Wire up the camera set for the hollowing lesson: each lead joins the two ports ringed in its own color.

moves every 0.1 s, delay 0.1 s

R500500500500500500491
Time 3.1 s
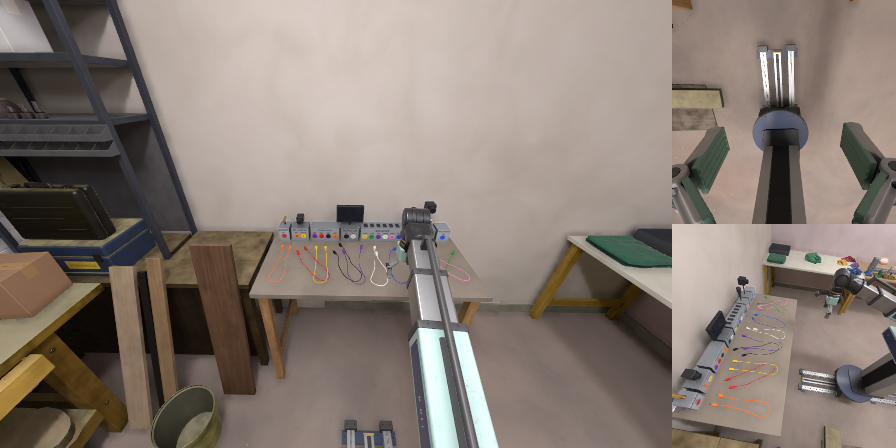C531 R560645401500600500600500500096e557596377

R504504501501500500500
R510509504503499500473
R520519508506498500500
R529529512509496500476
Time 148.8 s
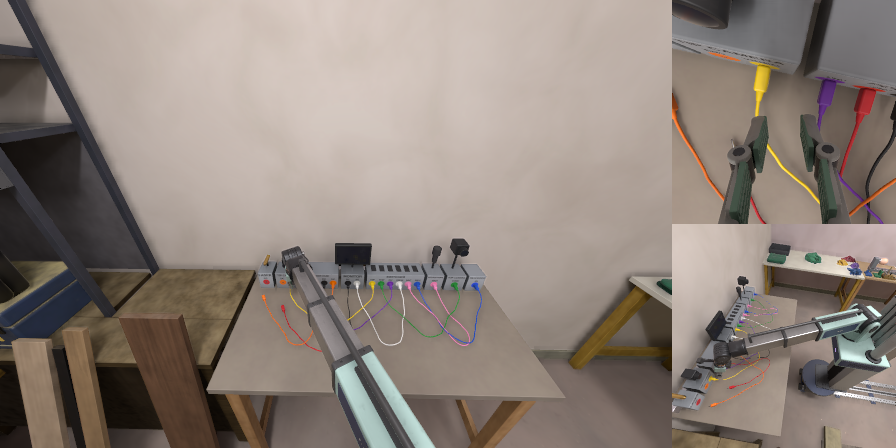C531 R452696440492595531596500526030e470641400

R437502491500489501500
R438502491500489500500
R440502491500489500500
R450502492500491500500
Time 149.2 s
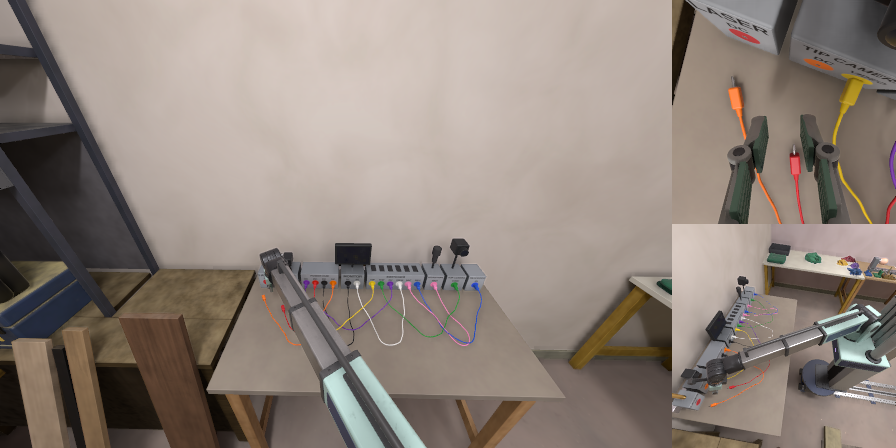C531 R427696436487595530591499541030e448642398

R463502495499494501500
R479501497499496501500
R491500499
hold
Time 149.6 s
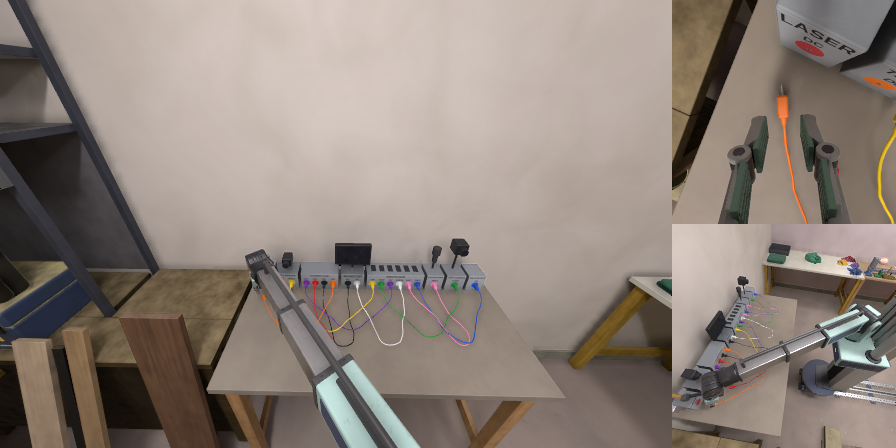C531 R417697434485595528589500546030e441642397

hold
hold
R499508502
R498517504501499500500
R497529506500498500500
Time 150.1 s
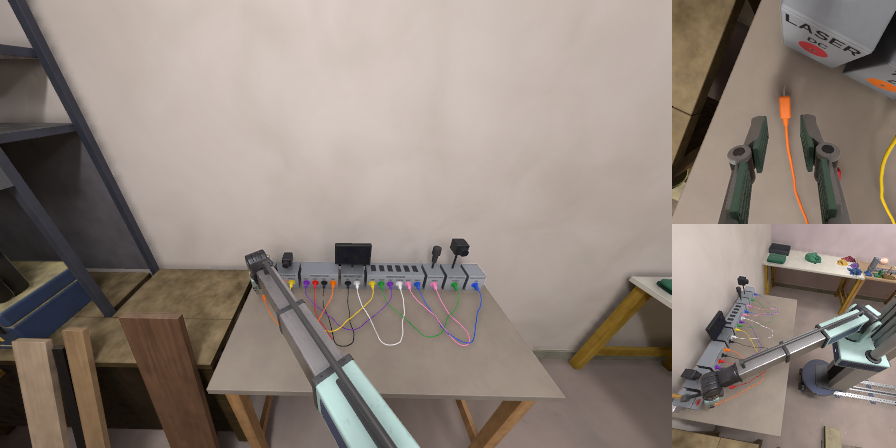C531 R417698434485595528588500547030e440642398

R498534506500497500500
R499532504
R499524502
R500514500
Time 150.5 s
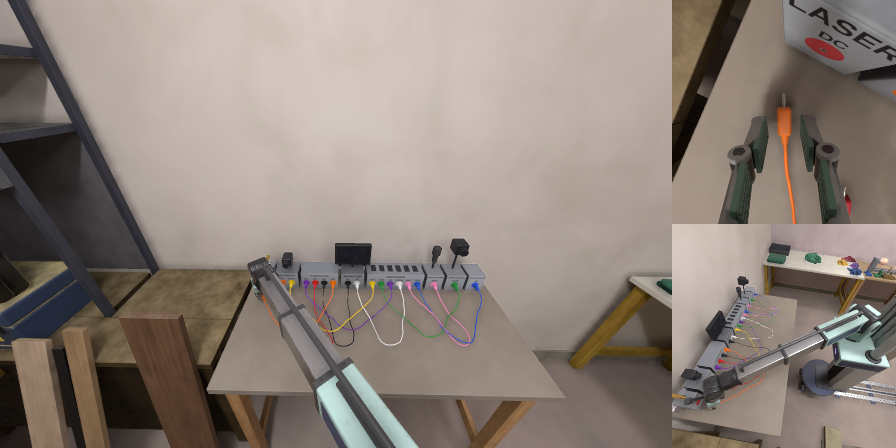C531 R416709436484595528587500549030e440652400

hold
hold
R500499500500500500470
hold
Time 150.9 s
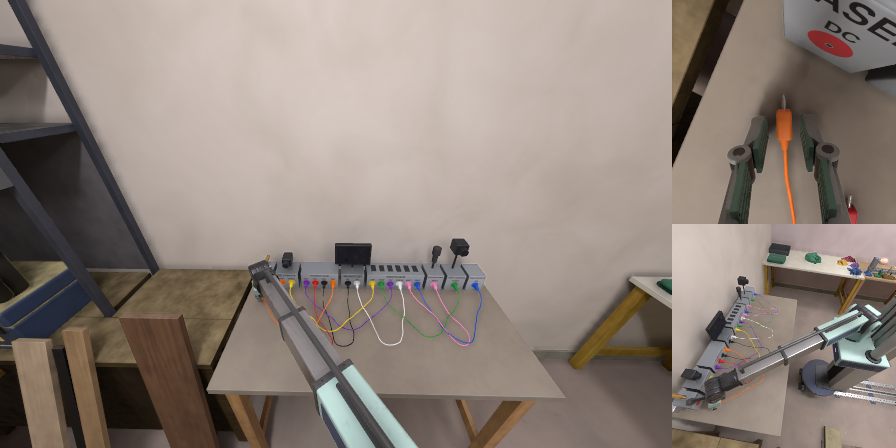C531 R416711436484595528587500549030e440655400

hold
hold
hold
hold
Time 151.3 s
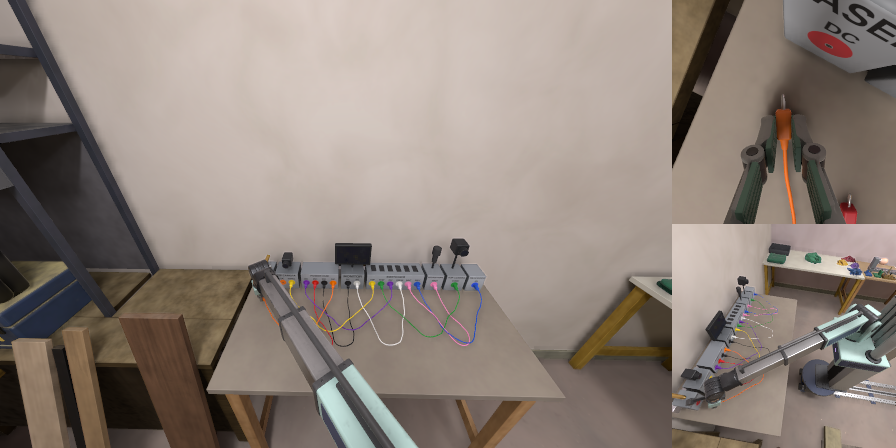C531 R416711436484595528587500549013e440655400

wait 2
R500492500
R501484500500501500500
R508477501500506500500
R516477502500512500500
R522484504500517500500
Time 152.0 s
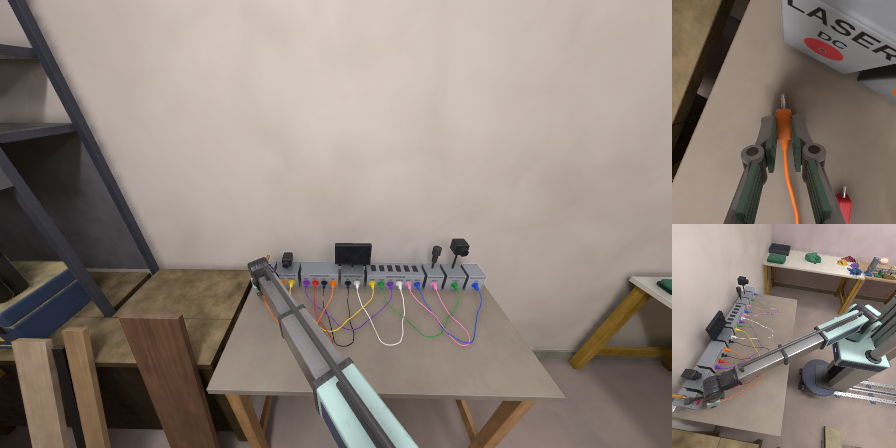C531 R417707436484595528588500548013e440651400

R525491505501520500500
R526498505501521500500
R527501505500521500500
R526501506500520499500
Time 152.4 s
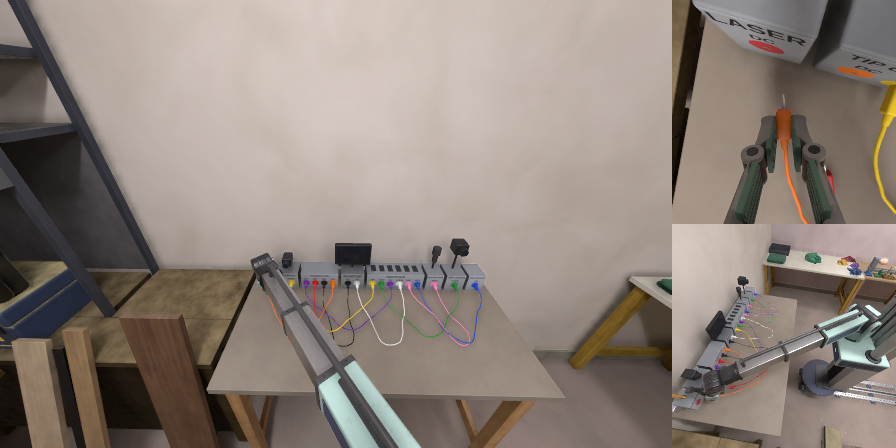C531 R425703438491594532596500527013e444647399

R524501508500519499500
R519500512500515499500
R513500515500510500500
R507500512500505500500
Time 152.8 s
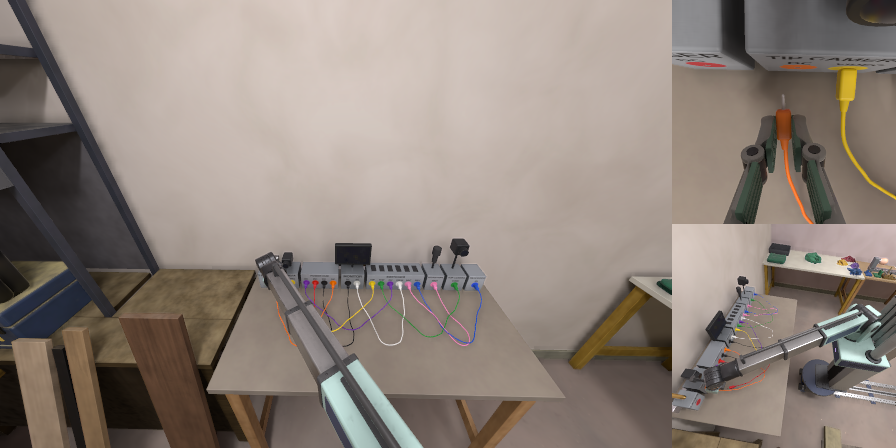C531 R433703440499594533600500504013e448647401

hold
hold
R500500500
hold
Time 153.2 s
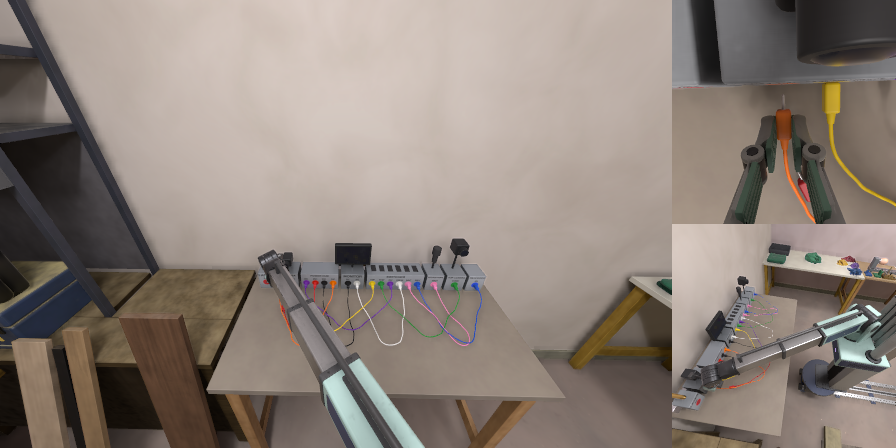C531 R435703444500594533600500500013e448647404

R500500501
R500500503
R500500506
R500500509
R500500510
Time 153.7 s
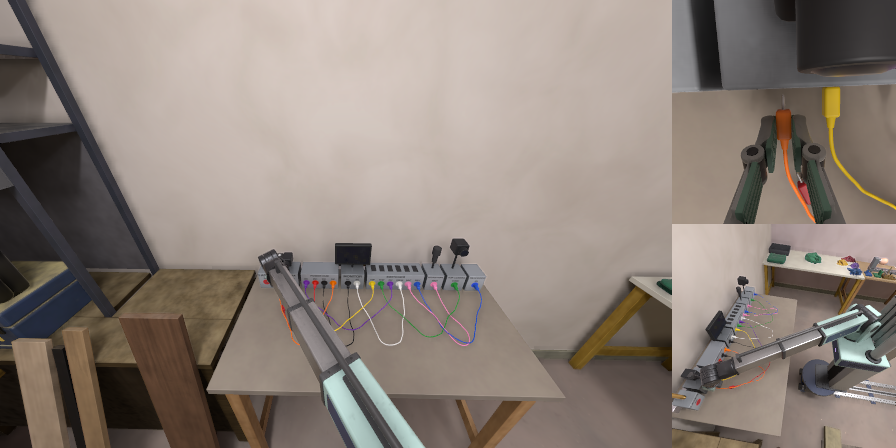C531 R435703445500594533600500500013e448647405

R500500511
R500500511501500500500
R500500512
R500500514502500500500
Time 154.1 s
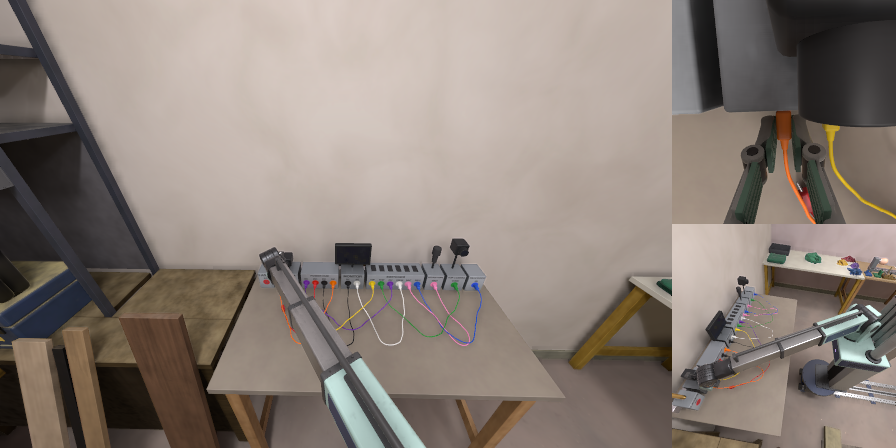C531 R435703448500595532600500500013e448648408

R500500516503500501500
R500500517
R499500515
hold
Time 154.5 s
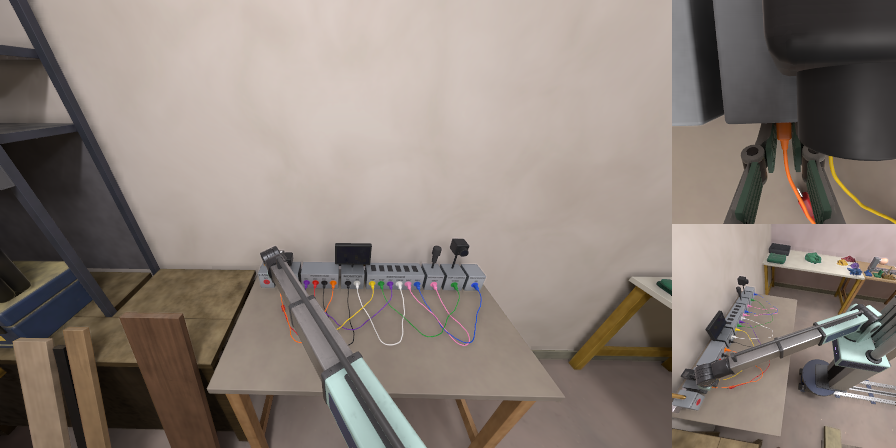C531 R435703450500595532600500500013e448648411

hold
R499500506502500500500
R499500499501500500500
R499500497
hold
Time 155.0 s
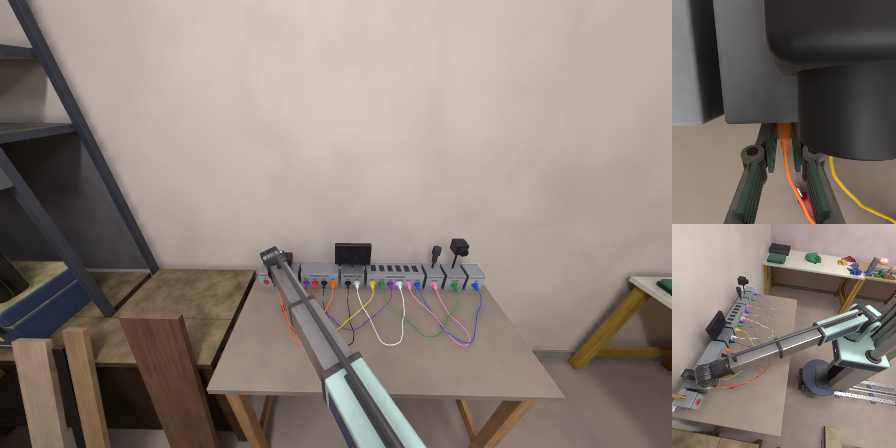C531 R435703449500595532600500500013e448647410

hold
R500500500500500500517
hold
R500500500
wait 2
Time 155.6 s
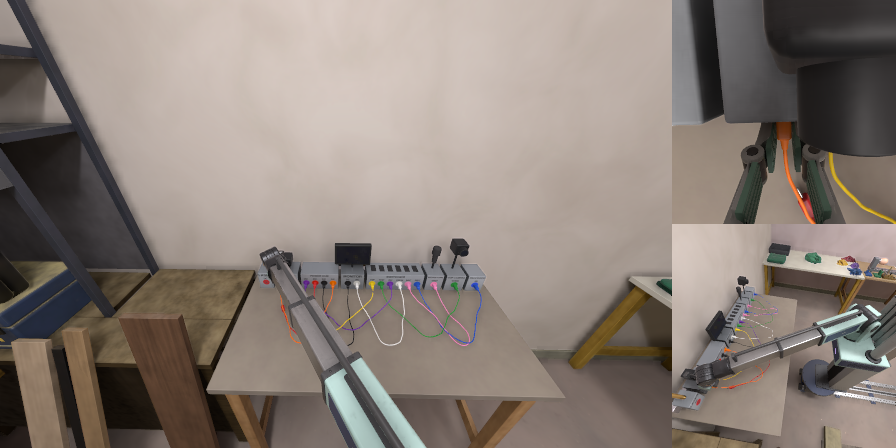C531 R435703449500594533600500500013e448648409

hold
hold
hold
hold
R500491499
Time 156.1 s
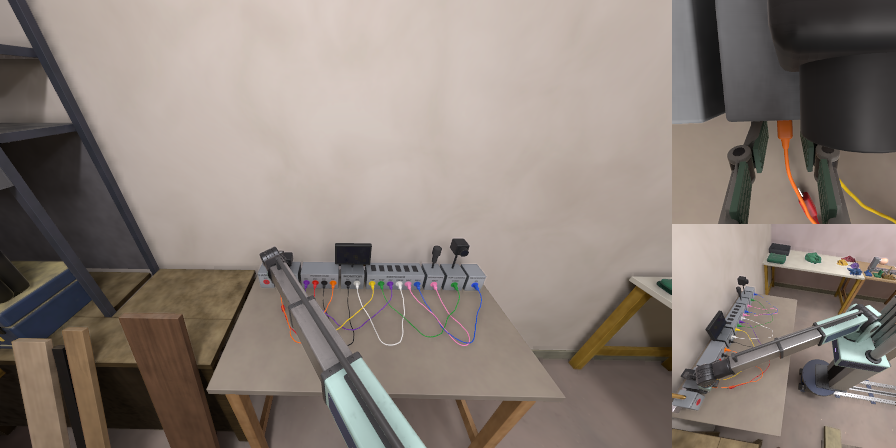C531 R435703449500594533600500500030e448648409

R501482494500499500500
R503476482500495500500
R506478469500490500500
R510487458500484500500
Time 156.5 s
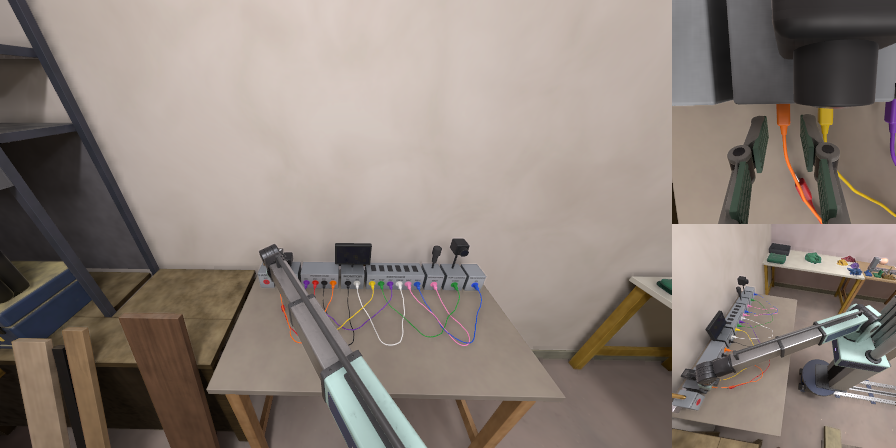C531 R436697446499595533600500503030e449643407

R512496452500480500500
R513503449500479500500
R512505451500479500500
R510504459500483500500
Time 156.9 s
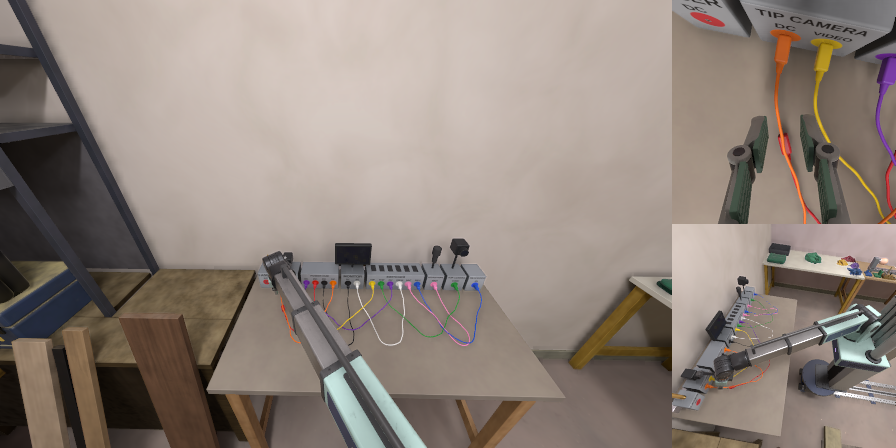C531 R440696429492594532597500526030e457641392

R507503470499487500500
R504502484
R501501493
R500501499500499500500
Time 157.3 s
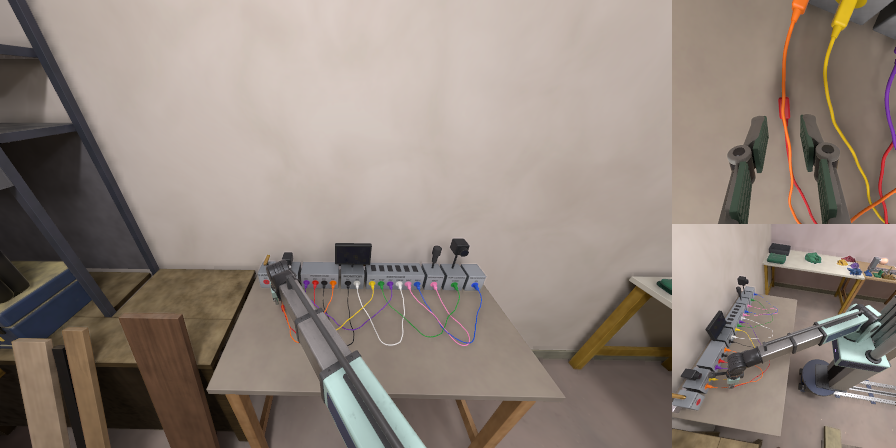C531 R443697419487595530592500540030e463642381

R500500500
hold
R499500501500500500496
R492499505
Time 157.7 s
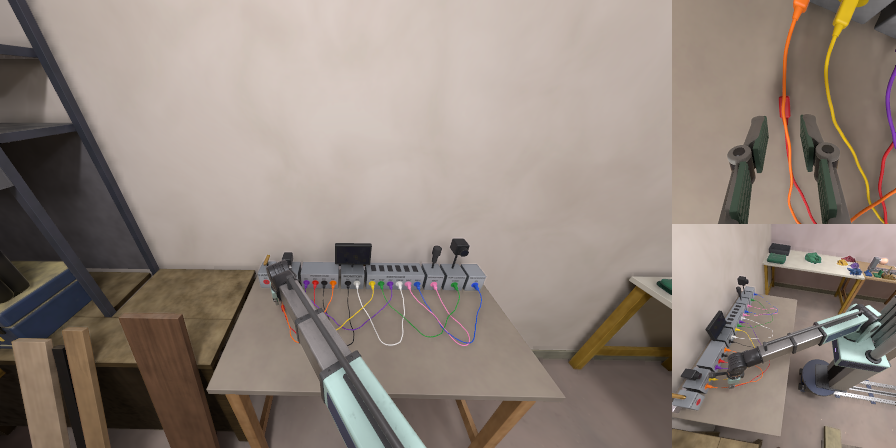C531 R443697419487595530592500540030e463642381

R482499511500499500500
R470502518500497500500
R465508522500496500500
R472520517
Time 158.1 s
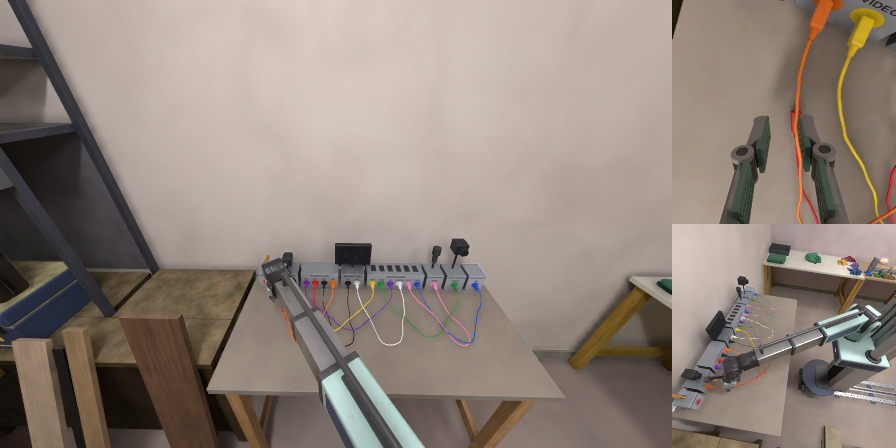C531 R436697423486595529591500542026e459642384

R485530509
R496531502
R501526500
R506515503
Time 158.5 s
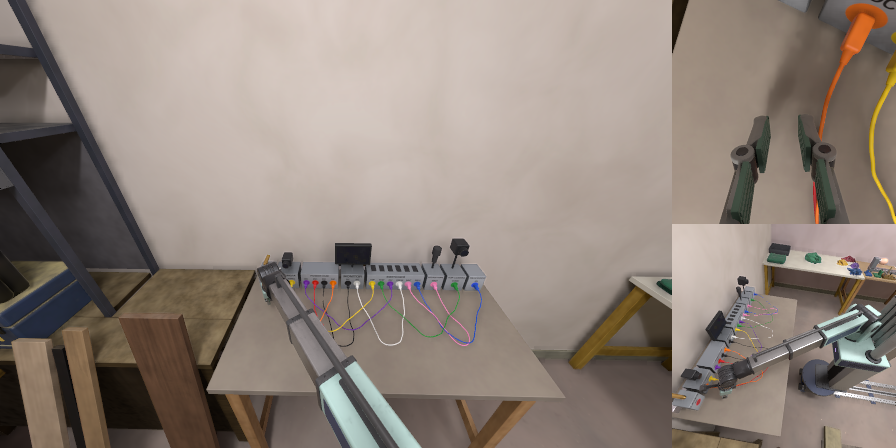C531 R430706427486595529590500544026e452649389

R512508505
R518502507
R520500505
R519501499
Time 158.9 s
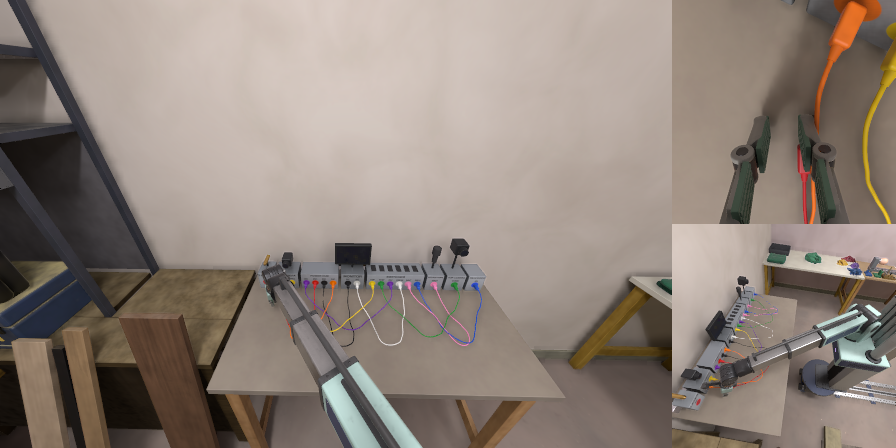C531 R434709428486595529590500544026e455653390

R515503492
R511504487
R509504484
R508504484
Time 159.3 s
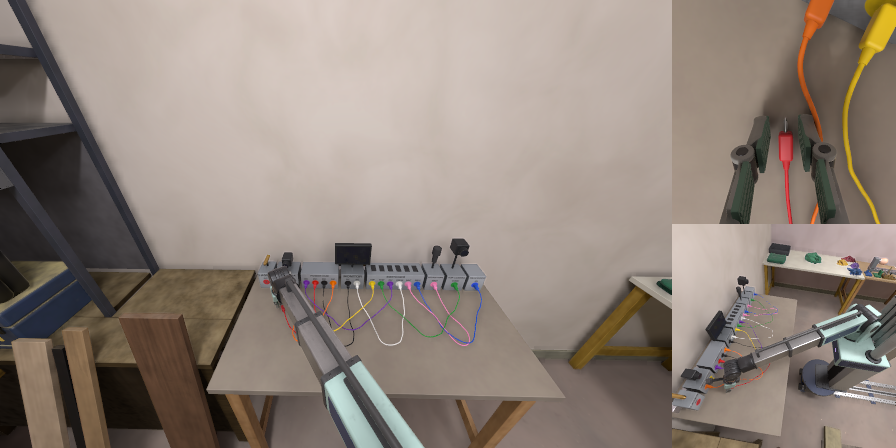C531 R439710426486595529590500544026e460653389

R507504485
hold
R502501496
hold
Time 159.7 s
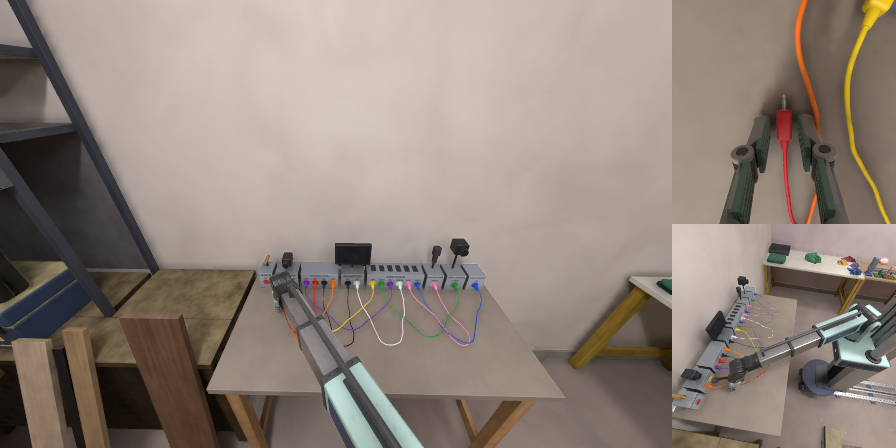C531 R442711421486594529590500544026e463654384

R500500500500500500474
hold
hold
hold
hold
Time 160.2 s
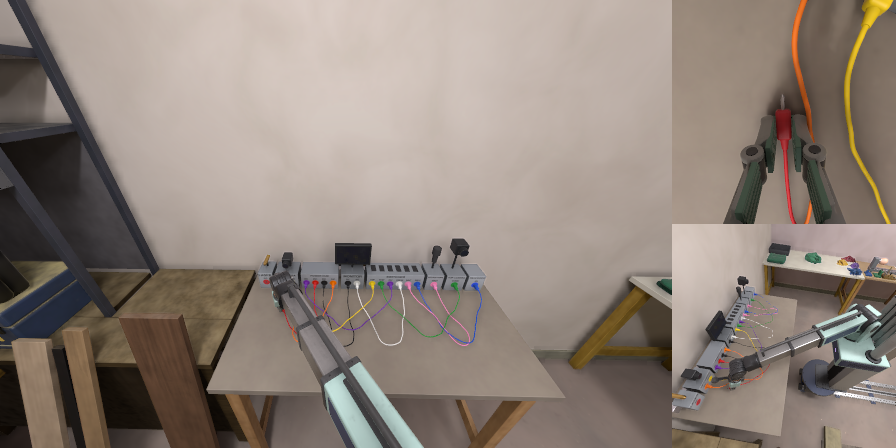C531 R442711421486594529590500544013e463654384

hold
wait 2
R500492500
R500482500
R498467501500501500500
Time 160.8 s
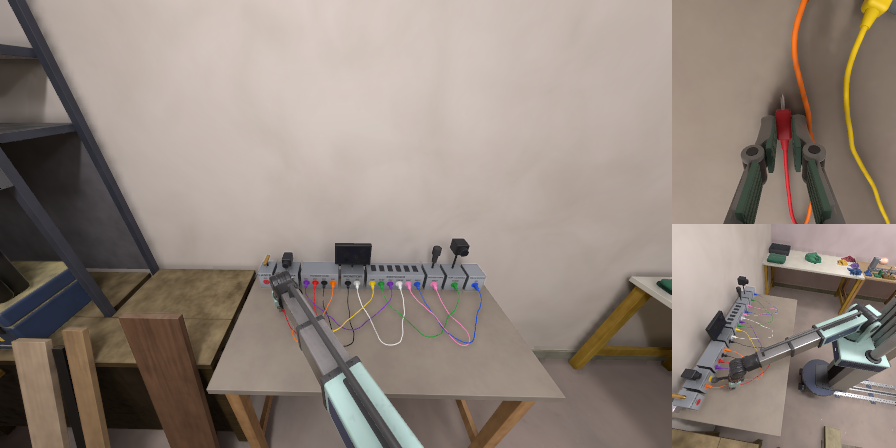C531 R442710421486594529590500544013e463654383

R493459504500503500500
R481465512500509500500
R470478520500515500500
R461491526500519500500
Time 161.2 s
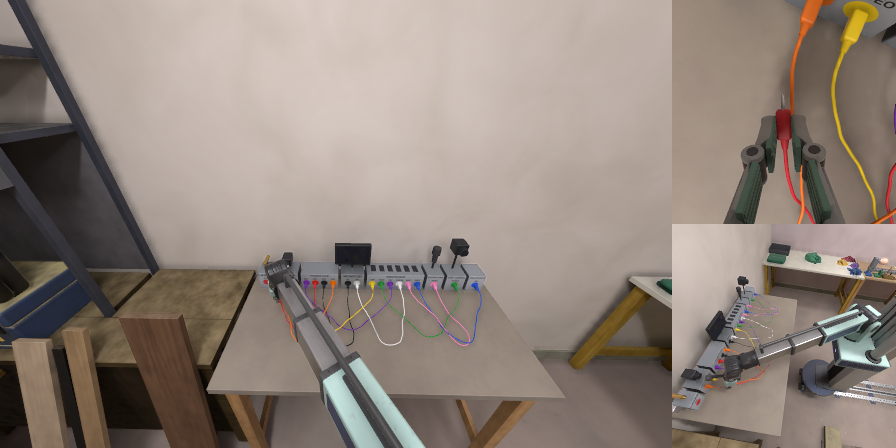C531 R438698424487595530592500538013e460644385

R459497529500520500500
R458499528500520500500
R460502528500520500500
R465508527501517500500
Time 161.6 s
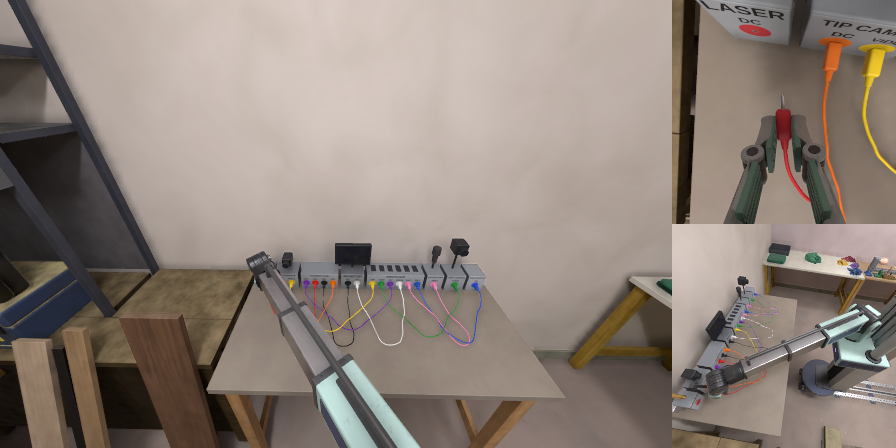C531 R424696433495595532599500515013e443642393

R474515526501513500500
R485518523
R494516519
R499510511
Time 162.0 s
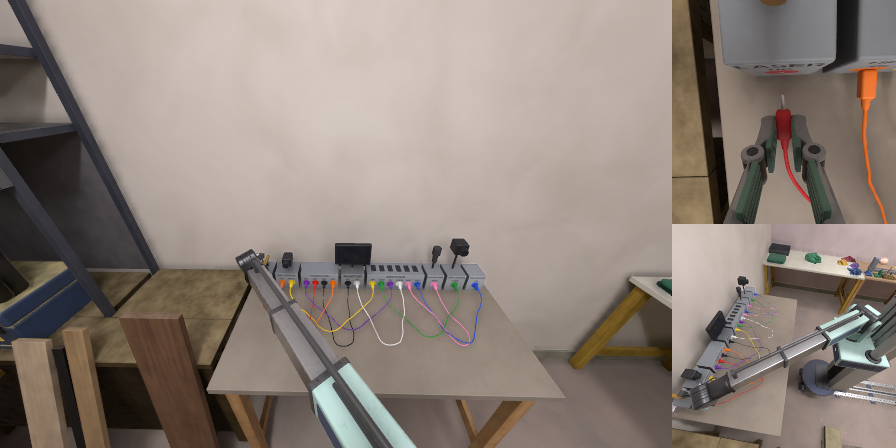C531 R415701442500594533600500500013e430645402

hold
hold
hold
R501500503
R501500506
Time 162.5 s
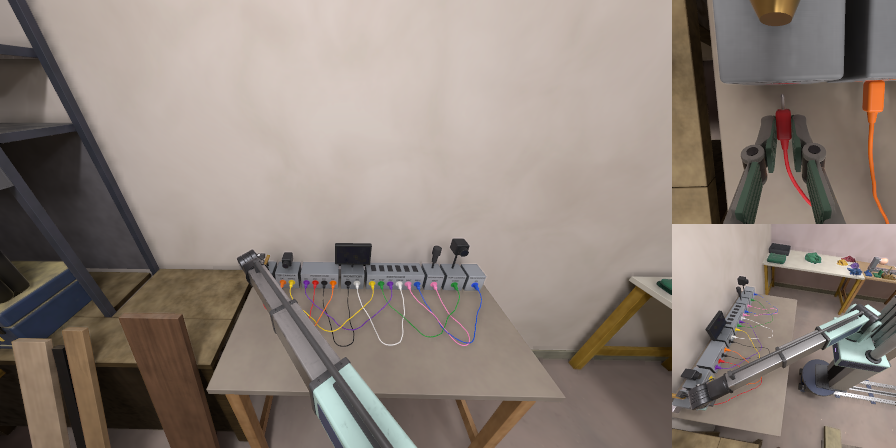C531 R415703444500594533600500500013e430648405

R501500509
R500500510
R500500511
R500500511
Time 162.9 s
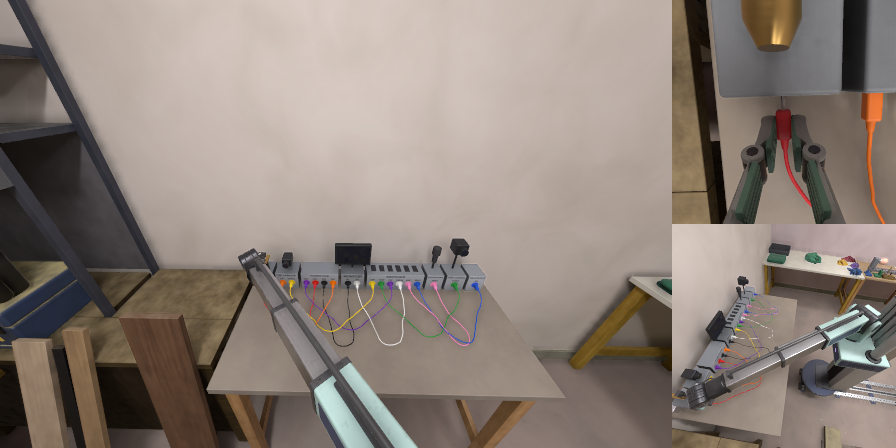C531 R415703446500594533600500500013e430648407

R500500513501500500500
R500500515502500500500
R500500516503500500500
R500500518
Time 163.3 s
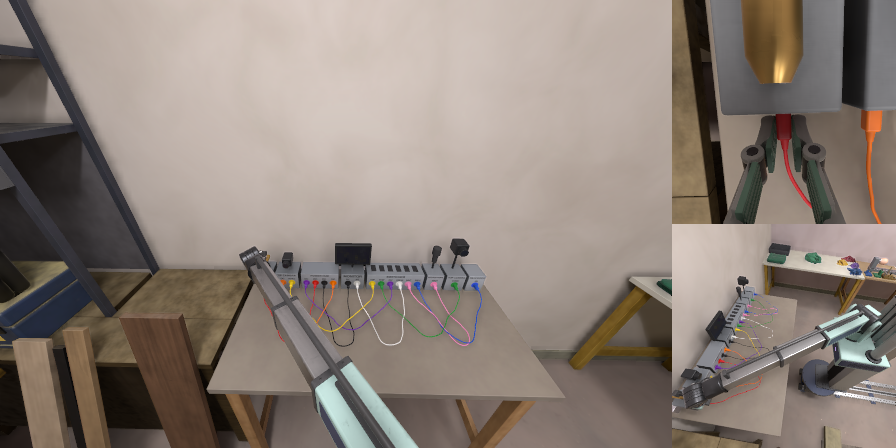C531 R415703449500595532600500500013e430648411

R500500517
R500500514
hold
hold
R500500506503500500500
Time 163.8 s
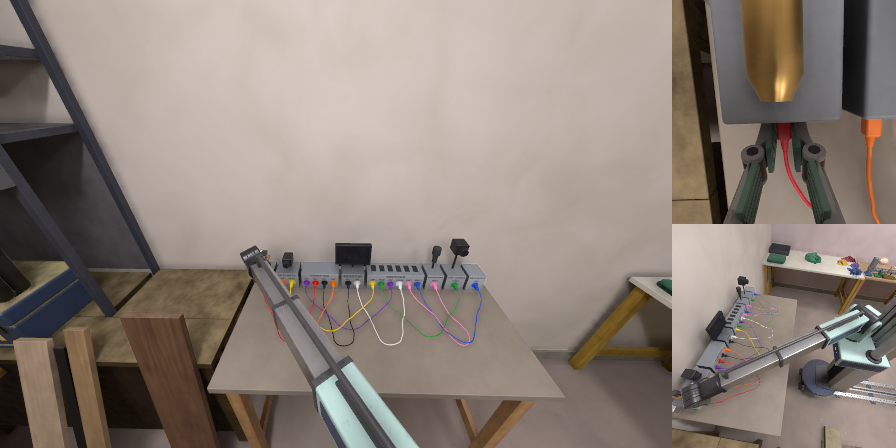C531 R415703450500595532600500500013e430648412

R500500499502500500500
R500500498501500500500
hold
R501500499
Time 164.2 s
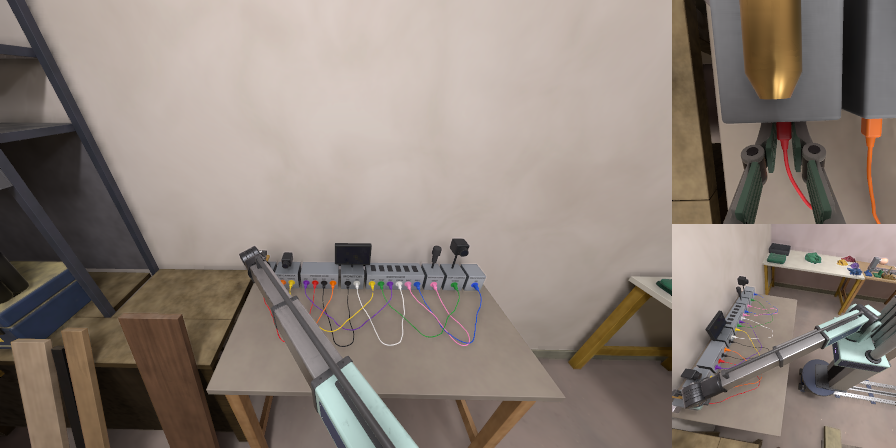C531 R415703449500594533600500500013e430648410

hold
hold
R501500500500500500517
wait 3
R500500500
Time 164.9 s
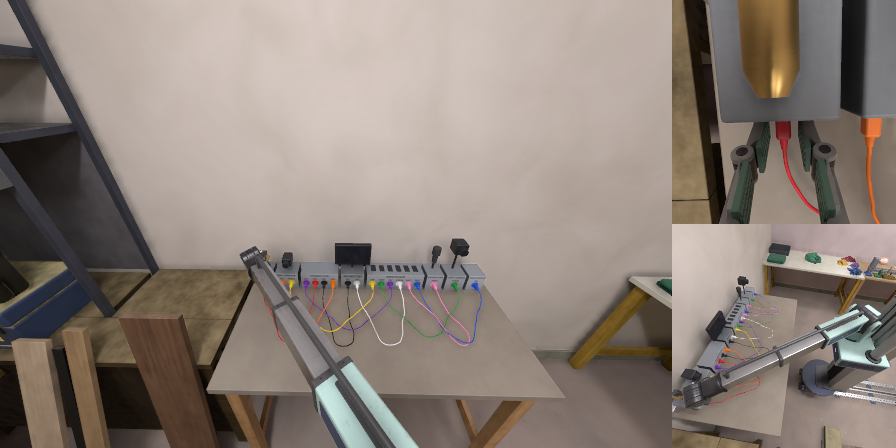C531 R415703449500594533600500500030e430648410

hold
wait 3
R500491499
R500481497
R500467488
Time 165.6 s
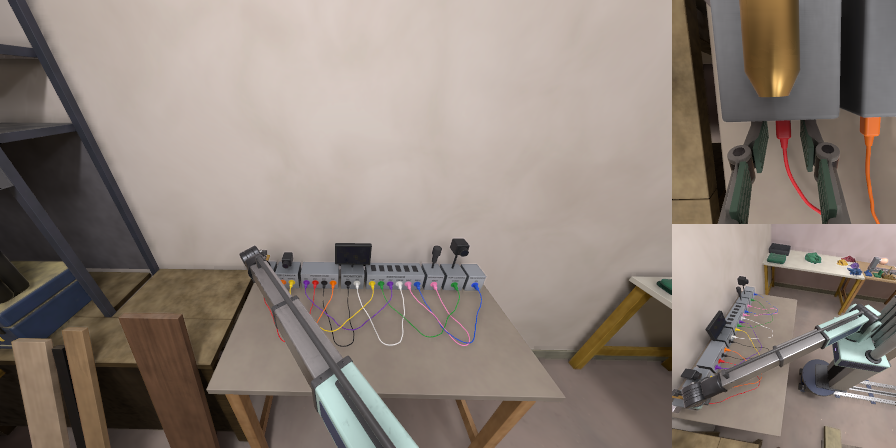C531 R415702449500594533600500500030e430647410

R499459477
R499457466
R499460460
R500469464
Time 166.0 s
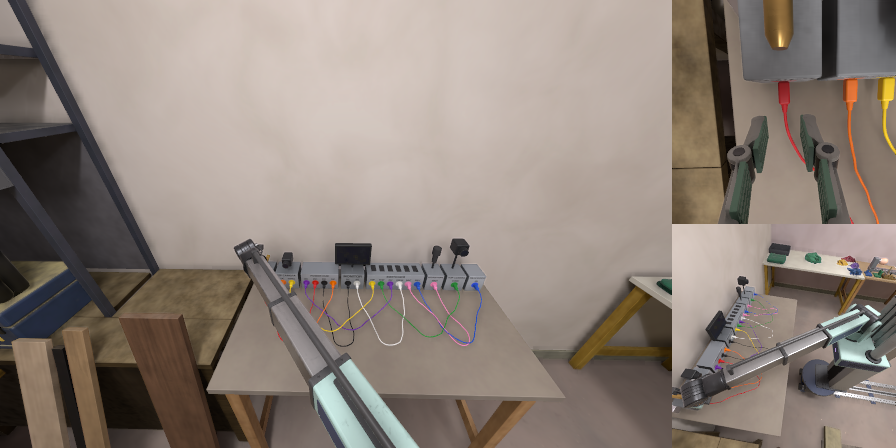C531 R415688441500594533600500500030e430636404

R500478473
R500488485
R500495494
hold
